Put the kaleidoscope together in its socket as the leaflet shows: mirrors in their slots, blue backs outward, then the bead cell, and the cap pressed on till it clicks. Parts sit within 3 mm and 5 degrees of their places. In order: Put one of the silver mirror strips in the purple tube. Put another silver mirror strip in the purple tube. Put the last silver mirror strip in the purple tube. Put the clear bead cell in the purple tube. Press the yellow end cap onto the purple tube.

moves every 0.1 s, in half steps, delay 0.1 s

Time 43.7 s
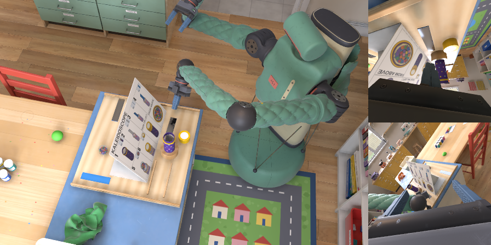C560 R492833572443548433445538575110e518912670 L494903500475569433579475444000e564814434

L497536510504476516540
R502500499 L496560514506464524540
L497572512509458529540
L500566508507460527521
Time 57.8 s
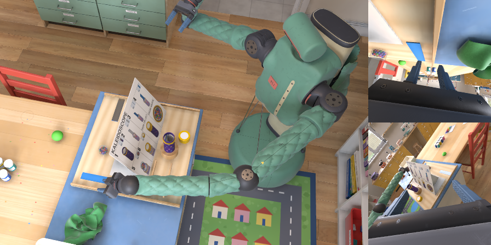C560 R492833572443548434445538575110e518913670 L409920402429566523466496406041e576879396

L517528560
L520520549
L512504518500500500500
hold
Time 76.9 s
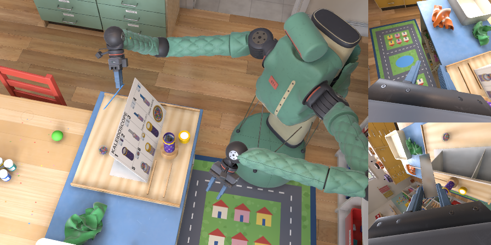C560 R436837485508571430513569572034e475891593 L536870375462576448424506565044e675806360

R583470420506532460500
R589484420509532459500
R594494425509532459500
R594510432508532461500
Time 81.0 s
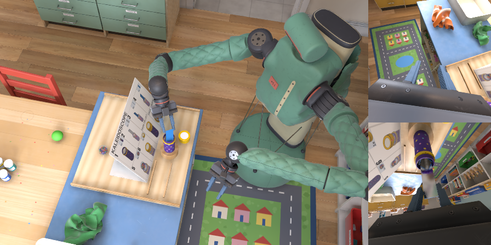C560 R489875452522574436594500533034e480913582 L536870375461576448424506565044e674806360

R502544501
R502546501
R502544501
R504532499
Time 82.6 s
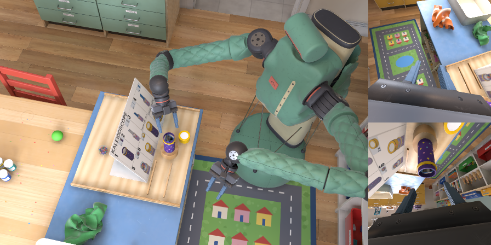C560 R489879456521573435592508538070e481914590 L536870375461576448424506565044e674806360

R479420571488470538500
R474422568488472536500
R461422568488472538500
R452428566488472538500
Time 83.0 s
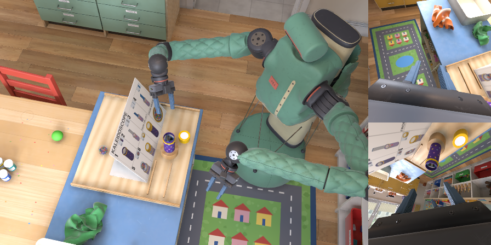C560 R484860473515571431574538555070e480906600 L536870375461576448424506565044e674806360

R443434561490472539500
R431440558490474539500e504480540
R419454549492474539500e504488532
R408466542492474539500e505492528
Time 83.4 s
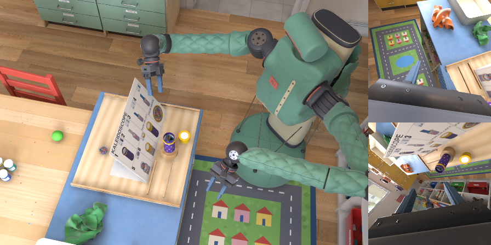C560 R472846486510569428548560564070e479900608 L536870375461576448424506565044e674806360

R399480529491474541500
R394496520493474542500
R394518503495476542500
R401532493495476542500
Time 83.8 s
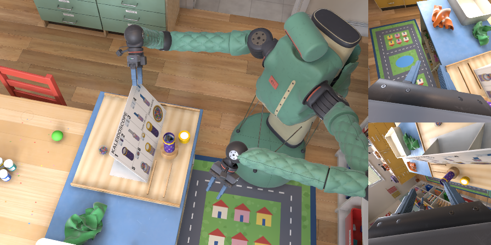C560 R451842493504566425515573566070e479898610 L536870375461576448424506565044e674806360

R408548480495476544500
R414560471497476545500
R423570463499478543500
R430574459499478543500
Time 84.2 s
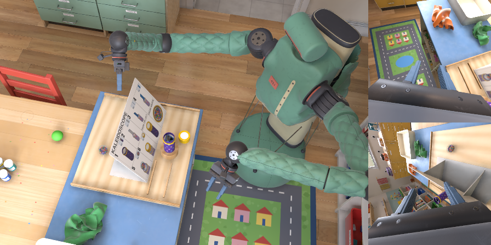C560 R432849491499564424484575564070e480901608 L536870375461576448424506565044e675806360

R440580453499478543500e509544482
R449586449499478543500
R458588448501480544500
R462590447502480546500
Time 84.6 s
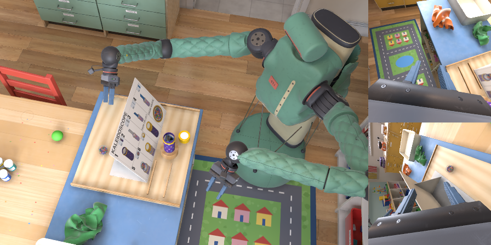C560 R416867481492562422448564557070e481908603 L536870375461576448424506565044e675806360

R469592446502478546500
R473592445503478544500
R478594442505480545500
R482592444505480543500
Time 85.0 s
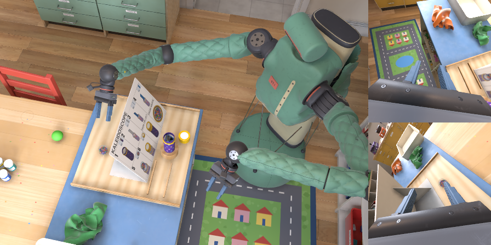C560 R409886470485560421422542547070e483916599 L536870375461576448424506565044e675806360

R488594443507480543500
R492590444507482543500
R495574455507486537500
R497562464505488528500e512532485
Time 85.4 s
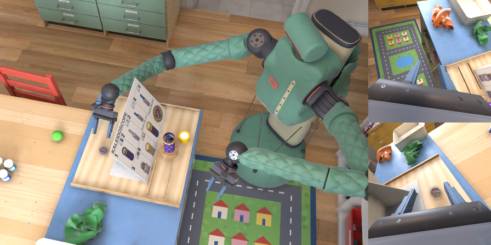C560 R405906459478558422408513536070e485922595 L536870375461576448424506565044e675806360

R499550473502492515500
R499548481500498506500
R500530492
hold
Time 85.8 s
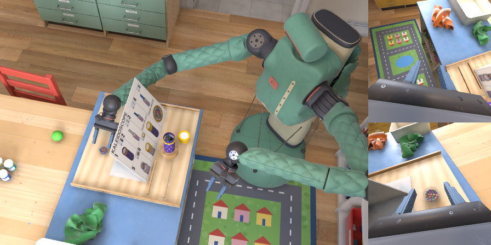C560 R404918453475556421405500531070e487928592 L536870375461576448424506565044e675806360

hold
hold
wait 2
R503504495
R504510493
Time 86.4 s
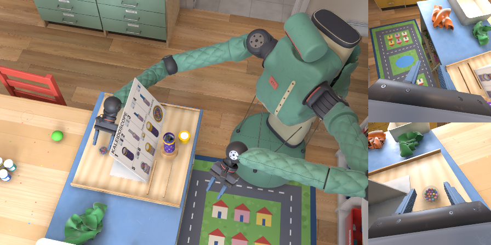C560 R404919452474556421405500531070e487928591 L536870375461576448424506565044e675806360

R504518493
R502522499
R502524499
R502518501
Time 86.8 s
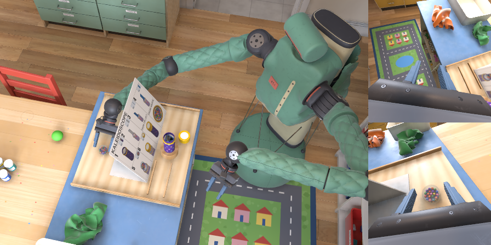C560 R404923451474556421405500531070e488930591 L536870375461576448424506565044e675806360

R502510499
hold
hold
R502496501500500500495
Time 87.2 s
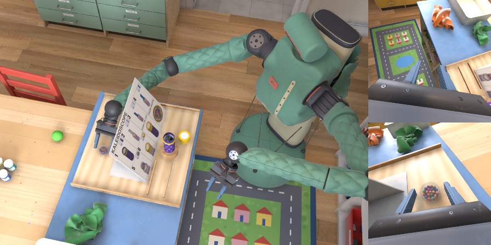C560 R404926451474556421405500531070e489931591 L536870375461576448424506565044e675806360

hold
R502498501500500500495
hold
R502498499500500500495
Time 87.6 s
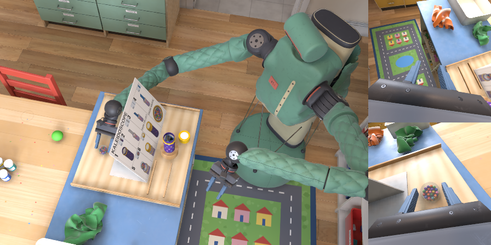C560 R404926451474556421405500531060e489931591 L536870375461576448424506565044e675806360

hold
R502498501500500500495
R502498501
R502498501500500500495
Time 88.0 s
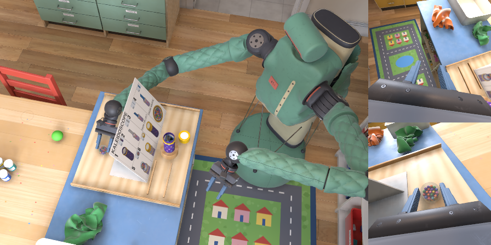C560 R404926451474556421405500531050e489931591 L536870375461576448424506565044e675806360

hold
R504498499500500500495
hold
R502498501500500500495
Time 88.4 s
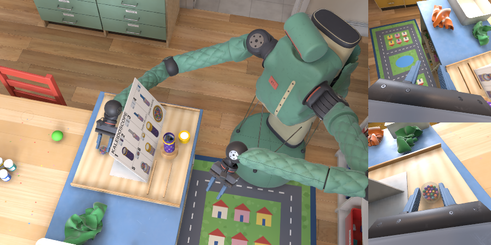C560 R404926451475556421405500531046e489931591 L536870375461576448424506565044e675806360

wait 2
R502498499
hold
R502494499
R502478499
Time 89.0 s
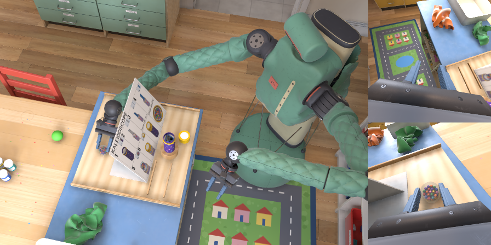C560 R404926451475556421405501531046e489931591 L536870375461576448424506565044e675806360

R503456503
R500430523
R499408543500498500500
R500394556500496500500
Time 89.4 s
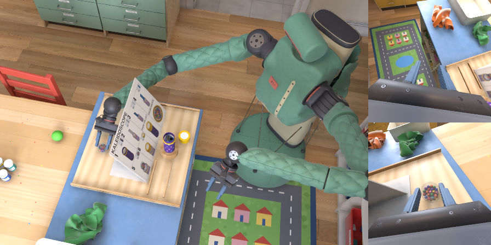C560 R404918453474556421405500531046e487928592 L536870375461576448424506565044e675806360

R502398554
R507398553500498500500
R511396554500498500500e491464533
R516398556500496500500
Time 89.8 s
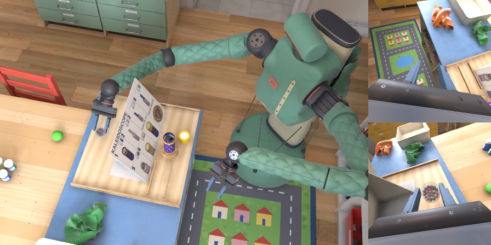C560 R404896465476556421404501530046e484918599 L536870375461576448424506565044e675806360

R522398558
R528400559
R533404554500498500500
R540404554500496500500
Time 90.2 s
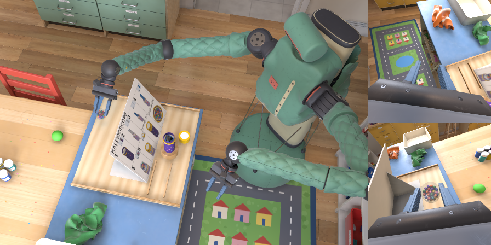C560 R408875477477556420404501528046e482910607 L536870375461576448424506565044e675806360

R548404554500496500500
R558410555
R567418551500498500500
R577424547500496500500
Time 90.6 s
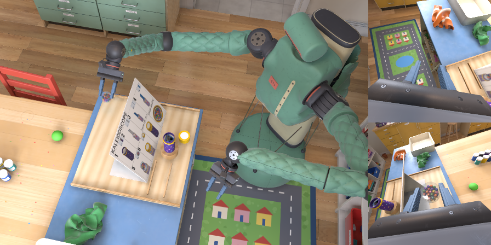C560 R417856489478556420404500527046e482902615 L536870375461576448424506565044e675806360

R584434541e511486544
R597444534500496500500
R607458526
R614476515
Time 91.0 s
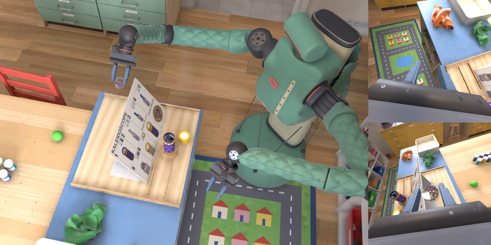C560 R434842498479556420403500525046e483897623 L536870375461576448424506565044e675806360

R617494504500496500500
R619512488
R612528476501496498500
R602544465
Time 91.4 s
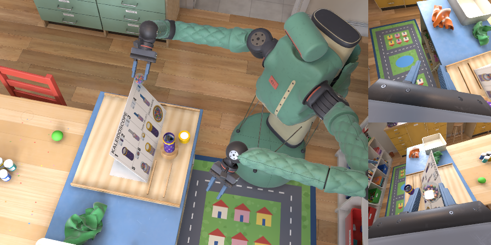C560 R458840499480556419403500523046e486896630 L536870375461576448424506565044e675806360

R595556455500496500500
R585568446500496500500
R572572440
R561576433500498500500
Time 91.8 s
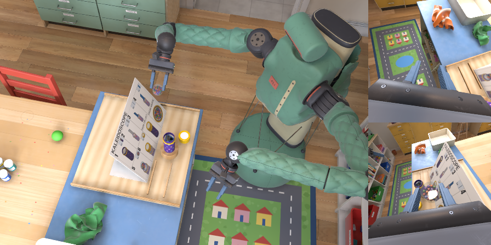C560 R477851491482556419402500521046e486901629 L536870375461576448424506565044e674806360

R551578431500496500500
R543582431
R535584429500498500500
R525570438
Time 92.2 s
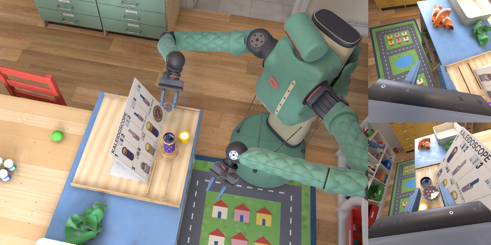C560 R488868477484556419402500520046e486911620 L536870375461576448424506565044e674806360

R517552453500498500500
R509526473
hold
hold
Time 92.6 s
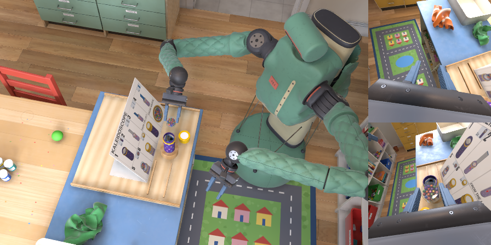C560 R491879467485556419402500518046e487918613 L536870375461576448424506565044e674806360

R504500501
R503500495
R497504470
R494508445
R492512436
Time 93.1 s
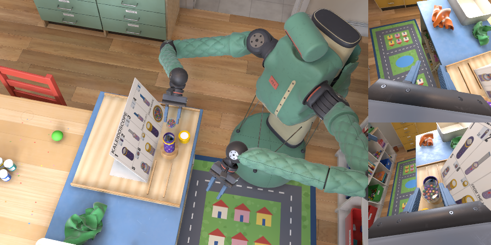C560 R491880466485556419402500518046e486919610 L536870375461576448424506565044e674806360

R494512445
R496514462
R497512479
R501512490
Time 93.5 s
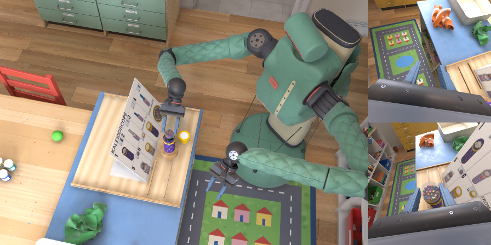C560 R489882454485556419402500518046e485922599 L536870375461576448424506565044e674806360

R503510497
R504508499
R504508501
R502510501
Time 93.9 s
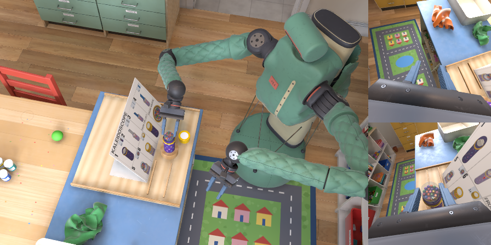C560 R488885452485556419402500518046e486923599 L536870375461576448424506565044e674806360

R502510499
hold
hold
hold
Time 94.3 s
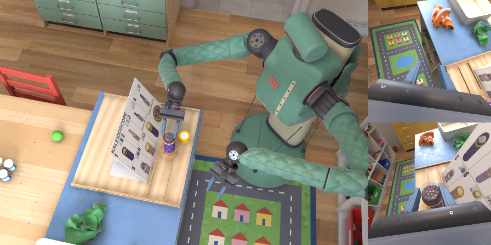C560 R488887452485556419402500518046e486924599 L536870375461576448424506565044e674806360

R502504501
R502510501499500502516
hold
hold
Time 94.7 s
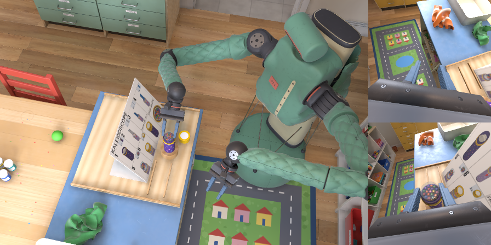C560 R488889452485556419402500518046e487925600 L536870375461576448424506565044e674806360

hold
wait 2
R504476499
R507452504502500501523
R528448528504498499500
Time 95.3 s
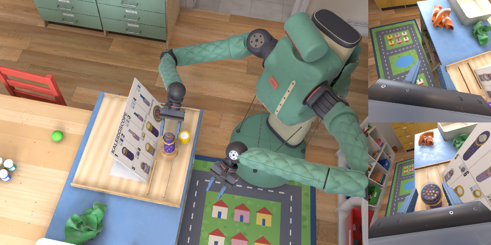C560 R488887452485556418402500518062e487924600 L536870375461576448424506565044e674806360

R550466553509494498500
R561502566513492497500
R560540563513492497500
R550572553513490497500
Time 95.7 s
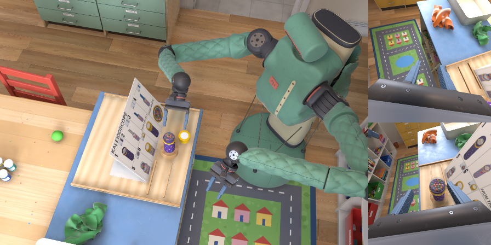C560 R497881461488560421401500515085e485918604 L536870376461576448424506565044e674806360

R540588544513490499500
R533596531513492499500
R526598526513492499500
R519582515511492499500
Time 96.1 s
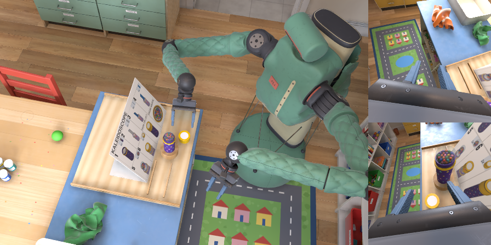C560 R505898471493567426400500509085e490922617 L536870375461576448424506565044e674806360

R510566509509494498500
R505558497
R503552488
R503532490502500501500
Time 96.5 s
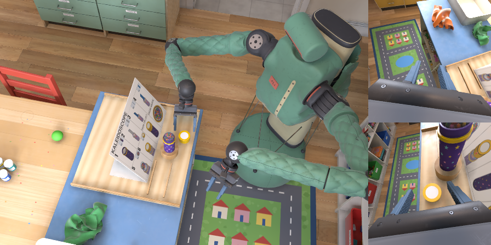C560 R507913473497571430400500505085e494926622 L536870375461576448424506565044e674806360

hold
hold
hold
R501514496
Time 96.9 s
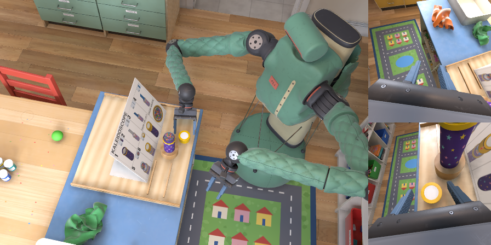C560 R507917472497572431400500505085e495928622 L536870375461576448424506565044e674806360

R502530494
R503536495
R502530499
R502524501
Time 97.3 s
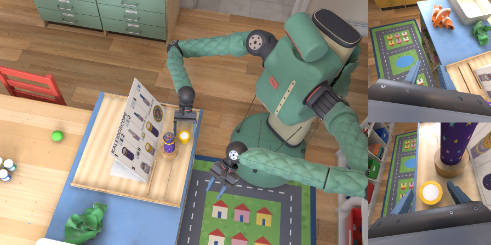C560 R507923471497572431400500505085e496930622 L536870375461576448424506565044e674806360

R502520501
hold
R501502498
hold
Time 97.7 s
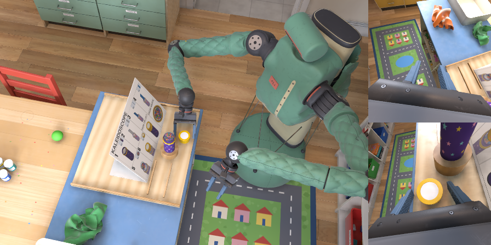C560 R507927471497572431400500505085e498932624 L536870375461576448424506565044e674806360

R502500499499500502460
R502498501499500502460
R502498501500500500460
R502498501500500500460
R502500499500500500460
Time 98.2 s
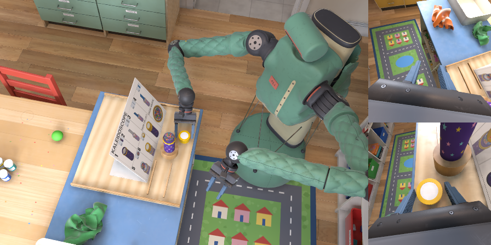C560 R507926471496572430400500505062e498932624 L536870375461576448424506565044e674806360

R502500499500500500490
R502500499500500500490
R502500499500500500490
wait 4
R502480501
R502458501
R499428498500504500500
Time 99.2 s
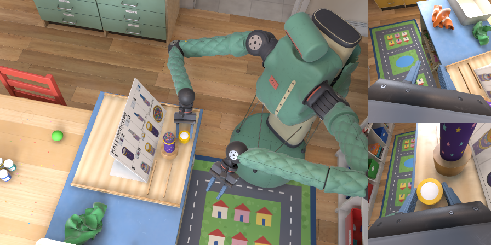C560 R507925471496572430400500505060e497932623 L536870375461576448424506565044e674806360

R495408497500506500500
R489398495500508500500
R485398496500508500500
R479402494500508500500
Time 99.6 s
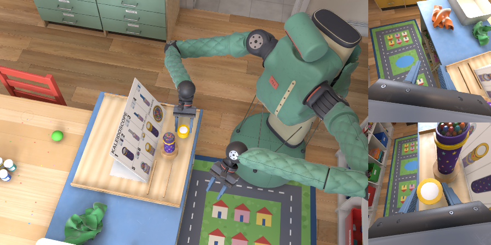C560 R506911471494572431400500508060e492925617 L536870375461576448424506565044e674806360

R473402493499508502500
R465406491499508502500
R461410490500508500500
R459434489500506500500
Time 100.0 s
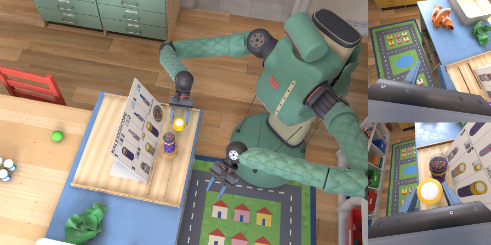C560 R499887469489572431401500515060e485916608 L536870375461576448424506565044e674806360

R463456492500506500500
R479478494
R494492498
R502498499499500502500
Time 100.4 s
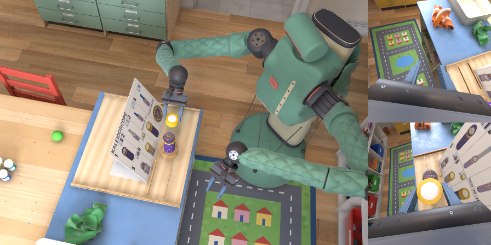C560 R492877468487572432402500519060e482911603 L536870375461576448424506565044e674806360

hold
R502500494
R496504468
R492506438500498500500
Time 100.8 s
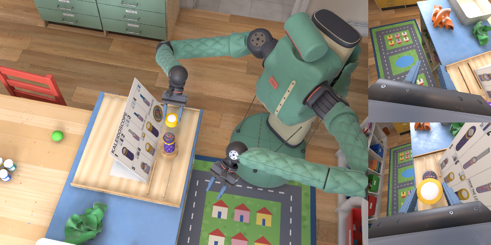C560 R491877467487572432402500519060e482911603 L536870375461576448424506565044e674806360

R492508428
R492508438
R494510459
R498512477
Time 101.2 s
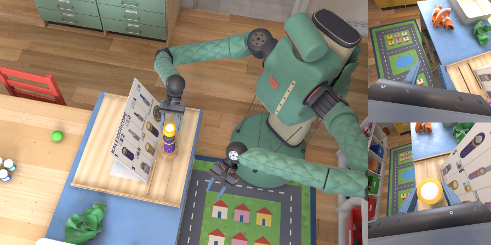C560 R489879454488572432402500518060e480912591 L536870375461576448424506565044e674806360

R503518488
R503522495
R502520499
R502516501
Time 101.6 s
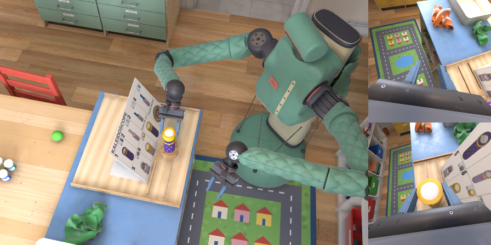C560 R488883451487572431402500518060e481914589 L536870375461576448424506565044e674806360

R502514501
R502512501
R504510499
R504510499
